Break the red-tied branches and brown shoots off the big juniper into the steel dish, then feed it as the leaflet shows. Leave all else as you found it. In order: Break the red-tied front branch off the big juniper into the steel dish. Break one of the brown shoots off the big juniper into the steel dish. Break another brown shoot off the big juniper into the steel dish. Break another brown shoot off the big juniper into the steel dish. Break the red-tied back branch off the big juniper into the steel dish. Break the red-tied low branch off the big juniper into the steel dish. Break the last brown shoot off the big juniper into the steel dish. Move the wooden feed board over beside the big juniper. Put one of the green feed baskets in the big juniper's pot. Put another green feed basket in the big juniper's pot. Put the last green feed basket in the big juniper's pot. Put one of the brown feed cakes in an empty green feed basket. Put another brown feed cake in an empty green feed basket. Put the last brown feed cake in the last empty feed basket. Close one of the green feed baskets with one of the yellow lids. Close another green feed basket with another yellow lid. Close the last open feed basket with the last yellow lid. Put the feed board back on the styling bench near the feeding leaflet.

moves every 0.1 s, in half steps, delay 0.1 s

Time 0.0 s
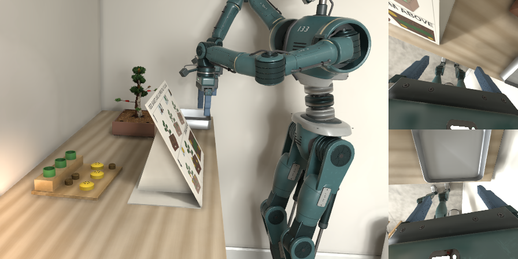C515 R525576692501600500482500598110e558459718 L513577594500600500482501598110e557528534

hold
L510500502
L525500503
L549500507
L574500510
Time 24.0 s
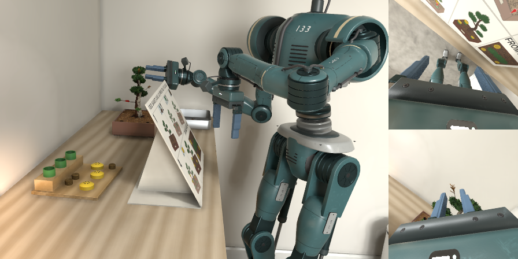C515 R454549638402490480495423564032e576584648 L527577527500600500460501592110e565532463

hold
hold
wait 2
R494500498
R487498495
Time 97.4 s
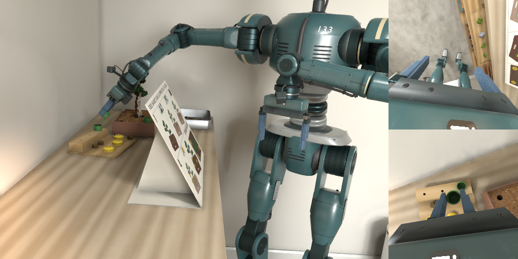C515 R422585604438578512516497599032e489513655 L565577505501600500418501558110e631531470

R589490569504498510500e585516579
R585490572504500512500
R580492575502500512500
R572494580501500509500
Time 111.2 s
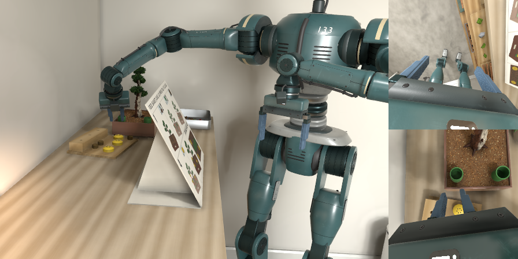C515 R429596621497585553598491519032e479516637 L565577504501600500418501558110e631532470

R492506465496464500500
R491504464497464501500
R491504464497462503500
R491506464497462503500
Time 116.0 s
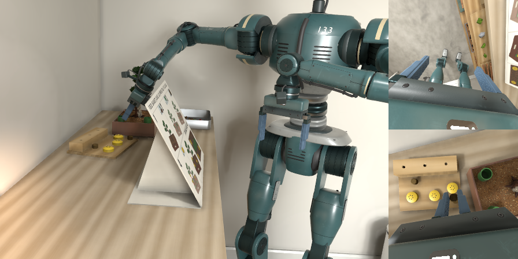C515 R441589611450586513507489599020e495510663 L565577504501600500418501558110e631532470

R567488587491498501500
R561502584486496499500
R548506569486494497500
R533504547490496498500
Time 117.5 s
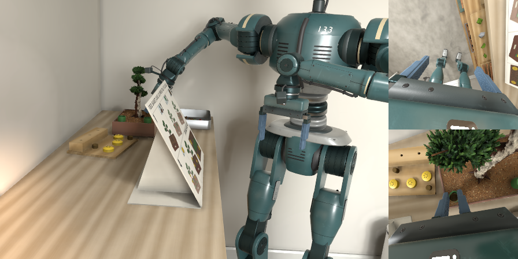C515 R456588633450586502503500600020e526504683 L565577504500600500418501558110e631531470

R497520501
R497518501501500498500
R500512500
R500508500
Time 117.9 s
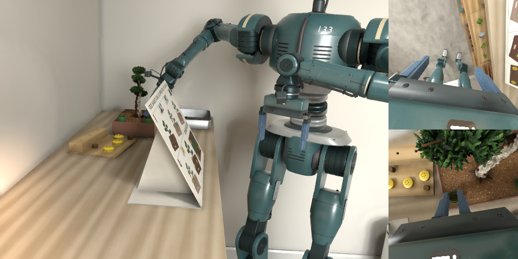C515 R456592633450587502503500600020e523505682 L565577504501600500418501558110e631531470

hold
R500500500500500500512
hold
hold
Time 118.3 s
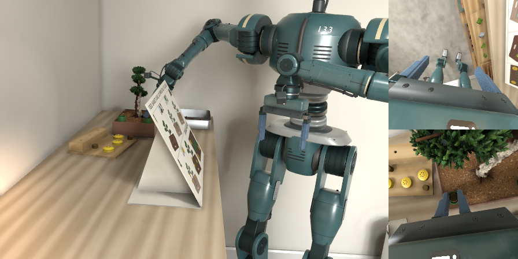C515 R456593633450587502503500600025e523506682 L565577504501600500418501558110e631531470

hold
hold
hold
R498492495
R493482486504498501500e494504498
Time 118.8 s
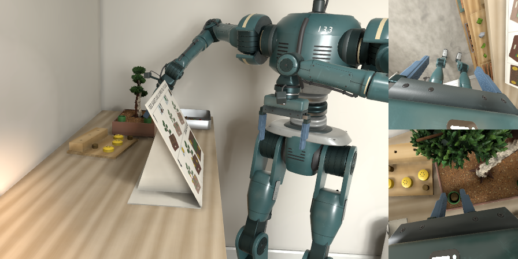C515 R456593633450587502503500600032e523505682 L565577504501600500418501558110e631531470

R484472466509496504500e474510490
R471468443512494503500
R459474426509492504500
R448484415502490505500
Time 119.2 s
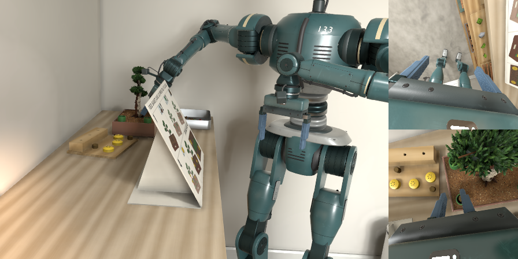C515 R453588627449586505501495600032e518507680 L565577505500600500418501558110e631531470

R441496410493486508500
R437506408484484507500
R435516414485484505500
R431524419490488503500
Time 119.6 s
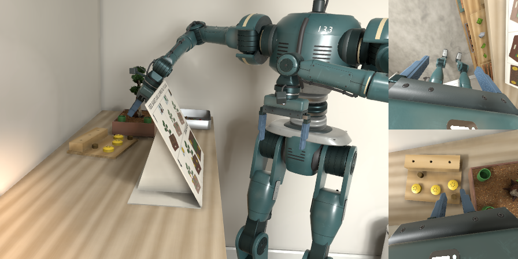C515 R442587608445584497492498600032e503509670 L565577504501600500418501558110e631531470

R431530423497490501500
R433532426502492501500
R439534426502496505500
R449534428501500509500
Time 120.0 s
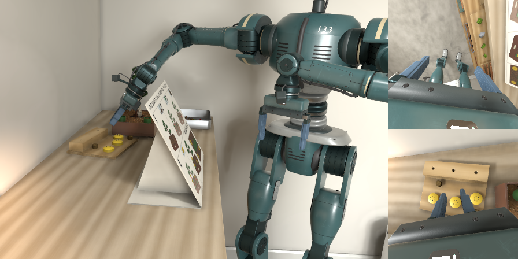C515 R428593592445583490484501599032e489512656 L565577504500600500418501558110e631531470

R465528443500502511500
R479518461501502509500
R490508481
R497502492499502502500
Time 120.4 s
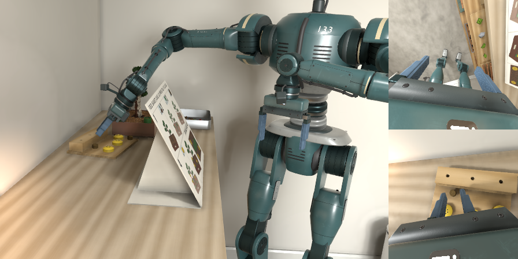C515 R420599579440579491485500599032e481516642 L565577504501600500418501558110e631531470

hold
hold
hold
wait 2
R499508502
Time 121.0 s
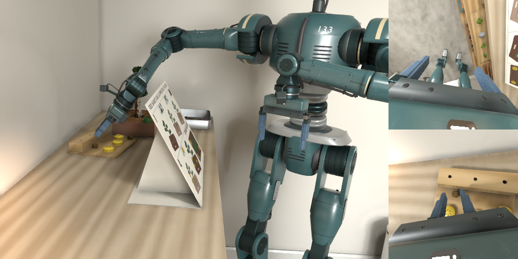C515 R419599578439579491486500599032e481516640 L565577504501600500418501558110e631531470

R497516503
R495528502e494502487
R494534500e490504477
R492534499
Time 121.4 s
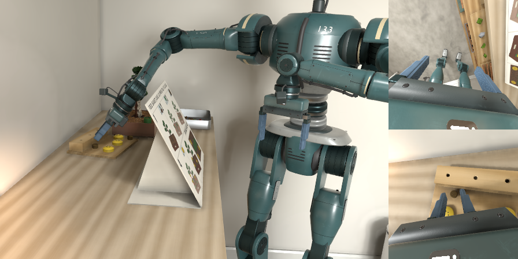C515 R419603579439579491486500599032e480516639 L565577505501600500418501558110e631531470

R496532500
R499524502
R500514500
R500506500
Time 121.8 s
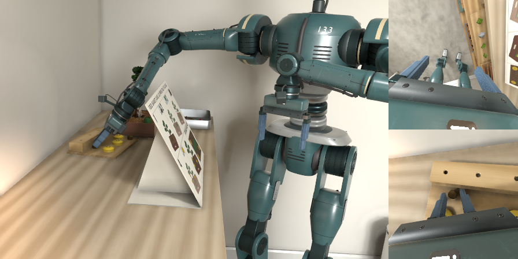C515 R418609579439579491486500599032e479518635 L565577504501600500418501558110e631531470

hold
R500500500
R500500500500500500486
hold
hold
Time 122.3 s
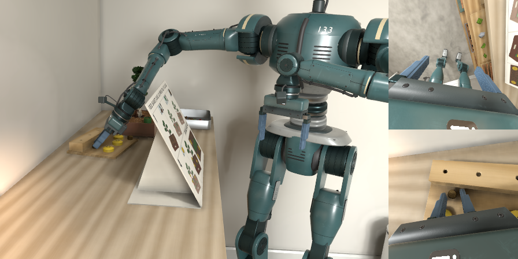C515 R418610579439579491486500599029e479518635 L565577504501600500418501558110e631531470

hold
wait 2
R503488503
R508474512503498499500
R519460533505498498500
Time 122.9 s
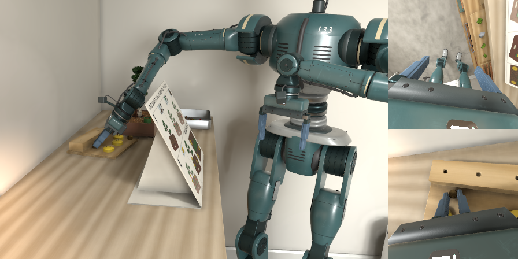C515 R418609579439579491486500599020e479518635 L565577504501600500418501558110e631531470

R535454559509498495500
R549454577510498496500
R559456586512500498500
R565458586507506503500
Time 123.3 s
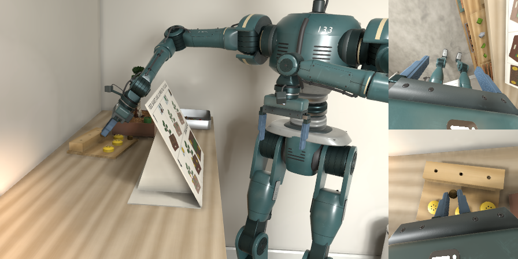C515 R424600590441581495484495599020e485514649 L565577504501600500418501558110e631531470

R572458584503512508500
R575458581502516512500e574488579
R573460581502516512500e583490574
R567470587500514506500
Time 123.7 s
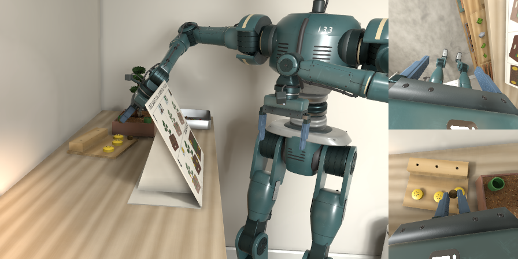C515 R438591608437578502491491599020e498510666 L565577504501600500418501558110e631532470

R557480596497514501500
R545490604494514498500
R538496610492512493500e603468543
R535502613491512490500
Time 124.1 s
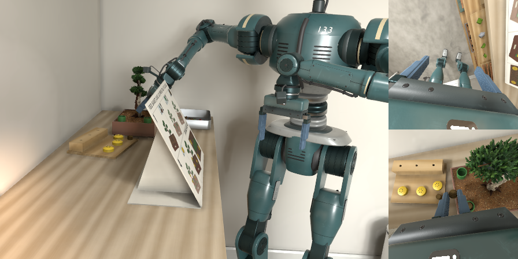C515 R450586627436576507501493600020e518506680 L565577504501600500418501558110e631531470

R535502613492512493500
R530504613493514495500
R525506615495514496500
R519508615497514501500e545468501
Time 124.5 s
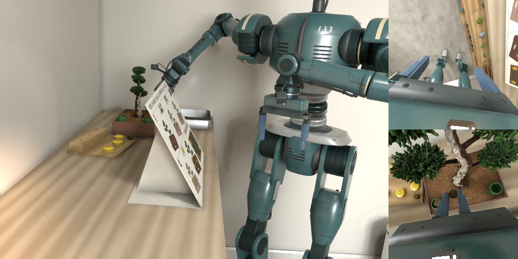C515 R457586651441580508510498599020e536498685 L565577504501600500418501558110e631531470

R515508609500514504500e537478499
R512508589500510504500e526490500
R506506561500508504500e519496501
R503502531e508500501
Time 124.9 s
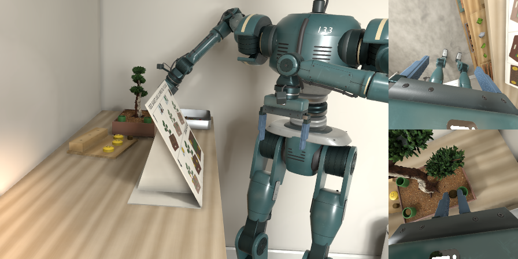C515 R460588673440579512519499598020e544493685 L565577505501600500418501558110e631532470

Re504502501
hold
hold
hold
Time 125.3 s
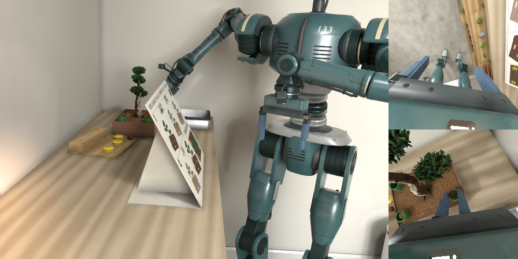C515 R460588677440579513521499598020e545493686 L565577504501600500418501558110e631531470

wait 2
R498504499
R498508499
R497514501
R497516501
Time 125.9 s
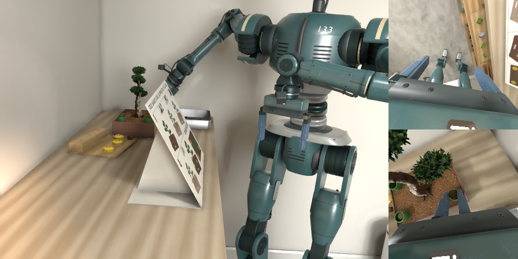C515 R459589677440579513521500598020e545495686 L565577504501600500418501558110e631531470

R497514501
R497510501
R497506501
hold
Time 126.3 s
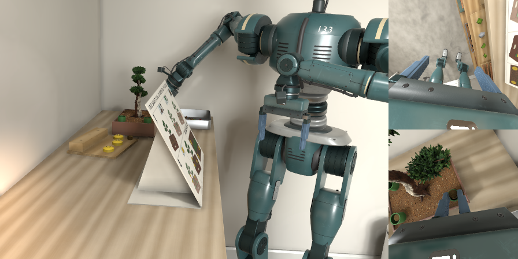C515 R459592677440579513521499598020e544497686 L565577504501600500418501558110e631531470

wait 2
R501502498
R501506498
R500506500
R500506500498500499512
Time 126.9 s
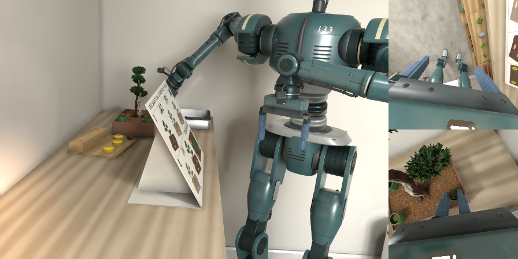C515 R459592677440579513521499598020e544498686 L565577504501600500418501558110e631531470

R502504501
hold
hold
hold
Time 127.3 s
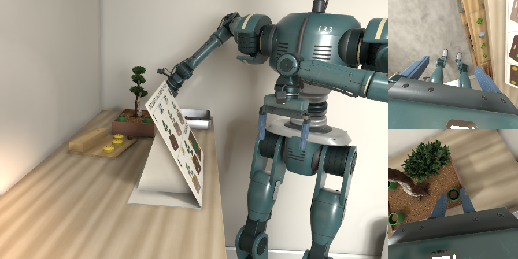C515 R459593677440579513521500598032e544498686 L565577504501600500418501558110e631531470

hold
R498492493
R497484480502500501500
R495478453503500499500e479478494
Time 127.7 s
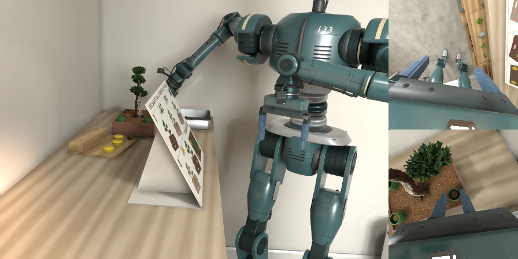C515 R459592676440579513521500598032e544498686 L565577505501600500418501558110e631531470

R492476428503502497500e462480492
R488480405503504497500e454500492
R484486395503506499500
R481492391502508501500
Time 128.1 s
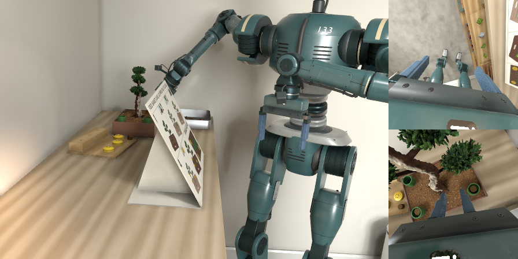C515 R458588660441579516523497597032e538495685 L565577504501600500418501558110e631532470

R478496392499508502500
R474502393499508504500
R472508392497508503500
R469518393497508503500
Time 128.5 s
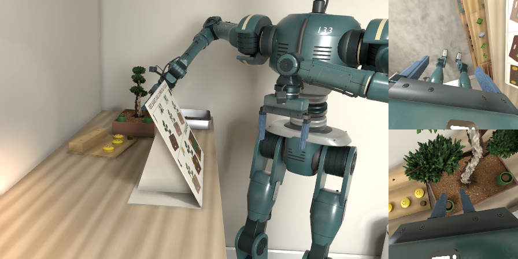C515 R453587637441578519528498596032e523503682 L565577505500600500418501558110e631532470

R469526399497508501500
R468538406498508499500
R471546415498508499500
R479542434500506500500
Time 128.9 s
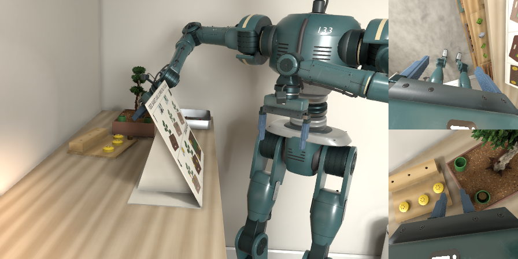C515 R447594617442578521534500594032e501510668 L565577504500600500418501558110e631532470

R487530456501504498500
R495514481
R498504493
hold
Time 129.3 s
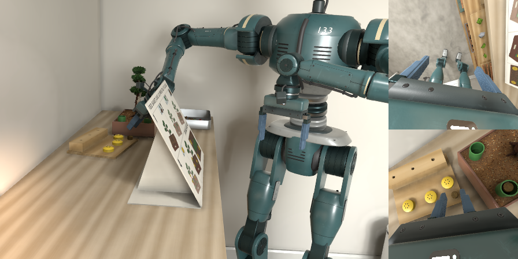C515 R445599609443579523537499593032e490513657 L565577504501600500418501558110e631532470

hold
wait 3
R497506503
R494514504
R489524506
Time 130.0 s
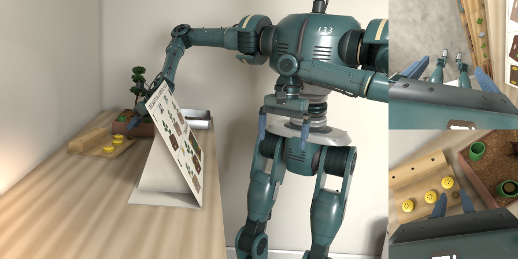C515 R445600609443579523537500593032e490513657 L565577504501600500418501558110e631532470

R487532506
R489534506
R494530504
R497522501
